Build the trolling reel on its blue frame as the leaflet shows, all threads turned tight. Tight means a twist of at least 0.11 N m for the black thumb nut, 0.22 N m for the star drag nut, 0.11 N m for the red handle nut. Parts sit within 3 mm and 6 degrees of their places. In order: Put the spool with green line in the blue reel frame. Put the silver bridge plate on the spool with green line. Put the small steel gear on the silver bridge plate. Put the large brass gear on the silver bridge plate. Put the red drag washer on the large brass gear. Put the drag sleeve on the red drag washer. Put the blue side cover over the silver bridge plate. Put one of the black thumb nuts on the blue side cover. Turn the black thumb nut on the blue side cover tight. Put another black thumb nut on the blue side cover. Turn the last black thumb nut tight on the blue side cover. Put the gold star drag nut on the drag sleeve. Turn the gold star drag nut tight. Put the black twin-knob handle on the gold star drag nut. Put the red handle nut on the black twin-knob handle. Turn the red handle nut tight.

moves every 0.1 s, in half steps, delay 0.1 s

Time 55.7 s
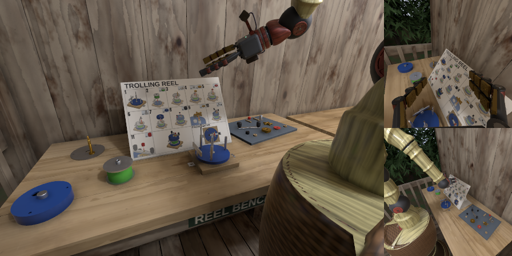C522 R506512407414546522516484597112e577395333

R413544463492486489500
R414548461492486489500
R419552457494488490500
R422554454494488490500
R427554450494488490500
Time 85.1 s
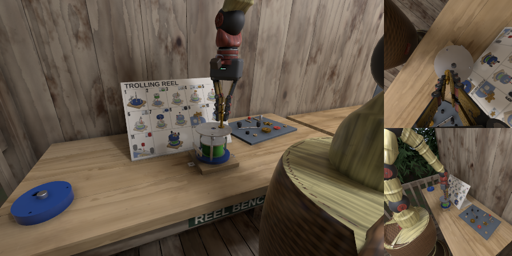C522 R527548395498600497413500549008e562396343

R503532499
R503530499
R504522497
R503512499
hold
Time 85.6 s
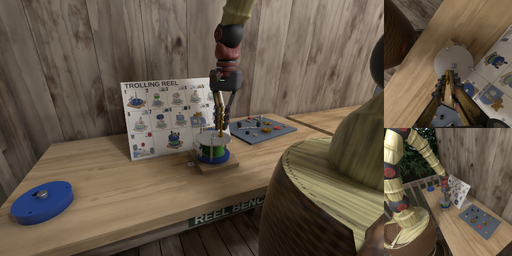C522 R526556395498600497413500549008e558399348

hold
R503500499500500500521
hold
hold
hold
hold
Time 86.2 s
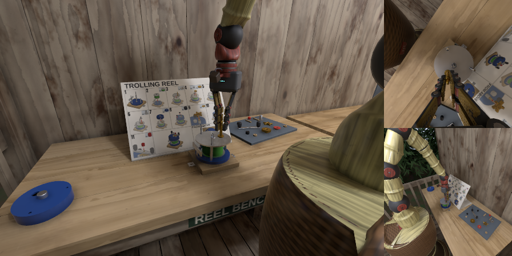C522 R526556395498600497413500549014e558399349

hold
hold
hold
R503492499
R503470499
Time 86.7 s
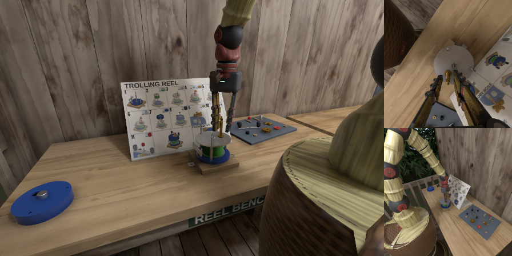C522 R526556395498600497413500549030e558399348

R503442499500498500504
R512420499500484500500
R526414502503464499500
R557432517505442498500
R586458534505424498500
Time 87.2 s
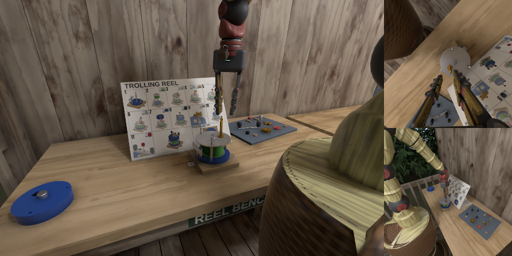C522 R532537396499600500403499526034e568392334

R594486554505416498500
R589508567505416498500
R575524581507416499500
R559532590509414500500
R541538594509414500500
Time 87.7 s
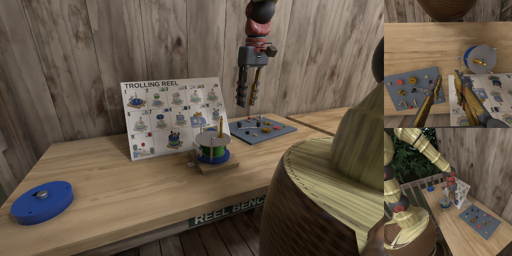C522 R553540415496600503414498449034e573394344

R525544597508414502500
R511546599508414502500
R499548599507416504500
R485550596506416506500
R475550593504416505500
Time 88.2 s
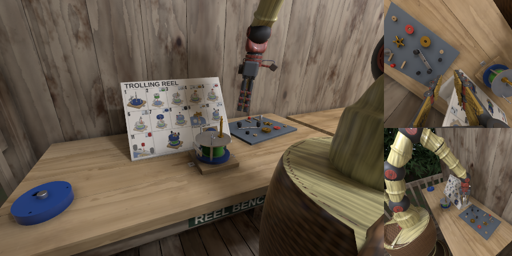C522 R555553442490599501477499403034e572407370

R469550588504416505500
R466548581503420506500
R468544565502434505500
R473536547502448505500
R482526525503466504500
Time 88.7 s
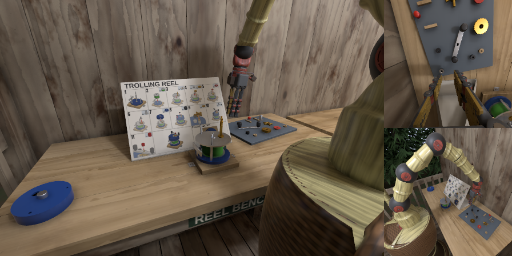C522 R548566462487599492542499409034e568425391

R491516509504482502500
R496506500502492501500
R498502499502496501500
hold
hold
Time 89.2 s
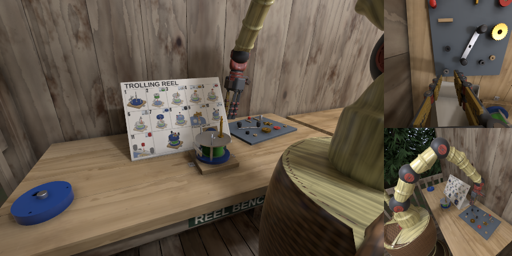C522 R546569464486599492550500414034e567427394

hold
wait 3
R497496496
R497494494
hold
R499496497
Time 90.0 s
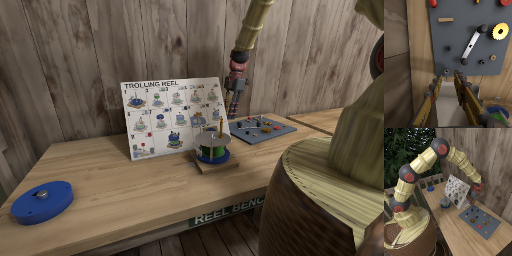C522 R546568464486599492550500414034e567427393

hold
hold
R500514500
R499532502
R497540501
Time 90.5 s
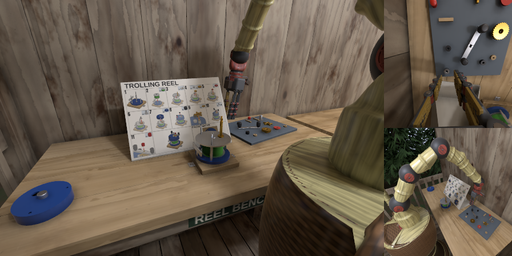C522 R546571464486599492550500414034e567430396

R496536500500500500474
R497528496
R498520495
R500508496
hold
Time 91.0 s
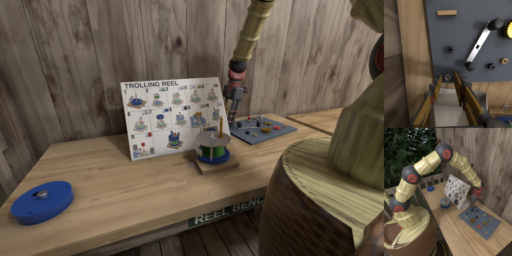C522 R545580464486599492550500414032e566434399

hold
hold
hold
hold
R504474497
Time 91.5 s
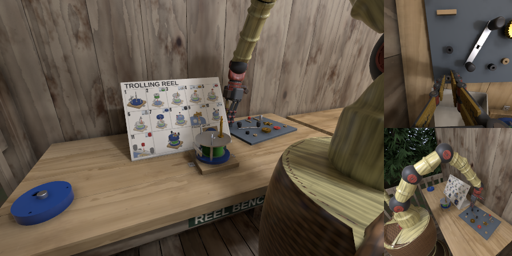C522 R545580465486599492550500414015e566434399

R508452493500502500500
R519430474500506500500
R527424449500510500500
R528424431500512500500
R523430419498512499500
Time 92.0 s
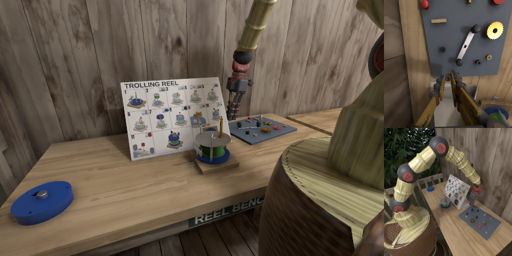C522 R550565458486599494545501411015e570420386

R514436414498512499500
R506440412496512500500
R496442410496510500500
R487442409497510501500
R476444408498512499500
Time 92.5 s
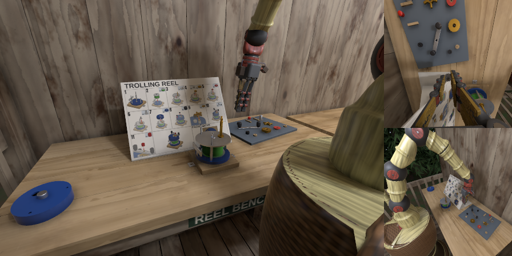C522 R552549434485599495535501406015e573403363

R468446406498512499500
R460450409497512501500
R451456413496512503500
R443464415497510501500
R435472418497510501500
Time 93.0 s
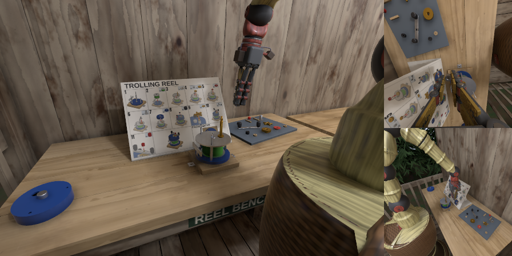C522 R541536411485599497524501403015e572394339

R429488421497512501500
R427508429496512503500
R434536445498510504500
R447556458498510504500
R467560476498510504500
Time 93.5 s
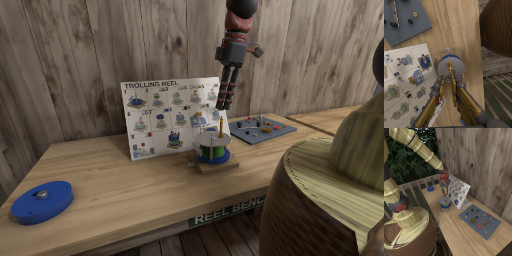C522 R522539393485599499514501401015e567394334

R488552489499508502500
R498534495
R501516498
R501506498
hold
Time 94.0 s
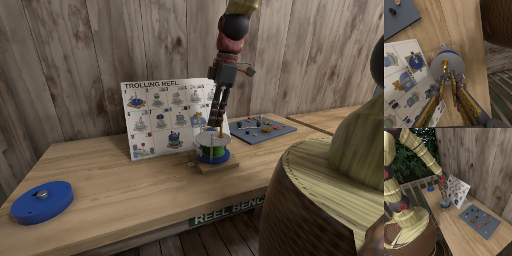C522 R519550391484599498510500400015e563397340

R503500499
hold
hold
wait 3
R504498500
hold
